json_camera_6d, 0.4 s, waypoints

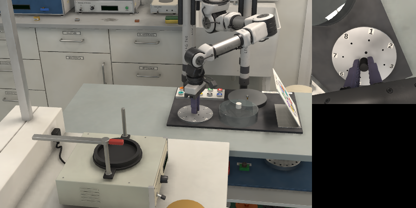R 160 21 1813, 5 88 47, -46 43 -78, 17. Camera 909, -4 -88 -47
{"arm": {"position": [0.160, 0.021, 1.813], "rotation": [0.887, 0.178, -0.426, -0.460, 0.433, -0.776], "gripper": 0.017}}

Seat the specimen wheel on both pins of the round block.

{"arm": {"position": [0.160, -0.012, 1.796], "rotation": [0.886, 0.178, -0.427, -0.460, 0.436, -0.774], "gripper": 0.000}}
